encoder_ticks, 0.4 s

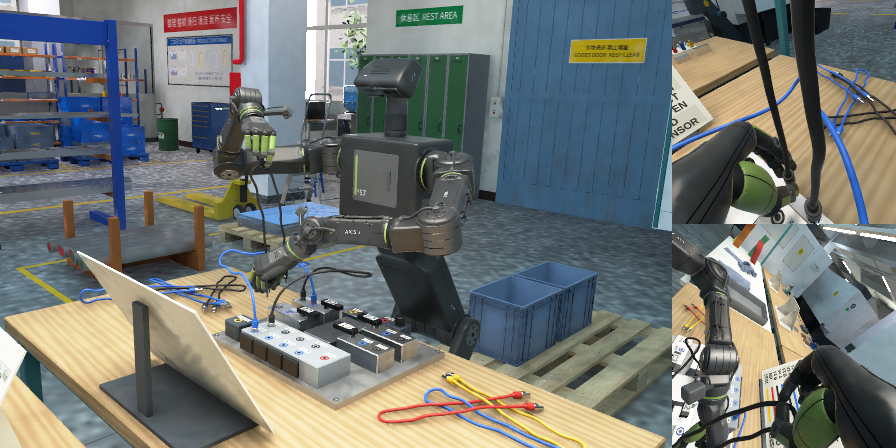R joints 83 38 -46 110 92 -74 1, 445 -47 403, 19 26 -95, 33 89 31, 0, tips 17 34 107, 19 50 108, 7 45 63, -10 43 56, -22 42 51. L joints 74 33 -92 106 62 -41 60, 438 -45 107, -26 -40 -88, -86 51 2, 11, tips 15 -34 125, 24 -60 126, 6 -60 125, -10 -40 66, -21 -39 59. Torso joints 451. Base. Camera 1358 1113 612, -69 -69 -23, -71 70 3
2991,2483,1526,3297,3100,1202,2054,0,17,34,107,19,50,108,7,45,63,-10,43,56,-22,42,51,2888,2418,1004,3254,2757,1587,2726,11,15,-34,125,24,-60,126,6,-60,125,-10,-40,66,-21,-39,59,451,0,0,2048

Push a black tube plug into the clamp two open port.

2991,2483,1527,3297,3100,1202,2054,0,18,42,103,21,42,103,7,45,63,-10,43,56,-21,41,51,2888,2418,1004,3254,2757,1587,2726,0,16,-48,120,23,-51,122,6,-54,122,-10,-40,62,-20,-40,56,451,0,0,2048
